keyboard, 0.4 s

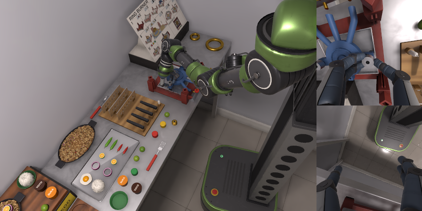R 280 1144 980, -1 100 0, 4 0 -100, 126, tips 0 -74 145, 12 73 147, -12 73 146. L -37 1073 946, 12 99 11, -70 16 -70, 16, tips 0 16 144, 12 -17 146, -12 -17 146. Base. Camera 2011, -7 80 59, 100 9 0

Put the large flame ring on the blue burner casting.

L> w2 e47 x15
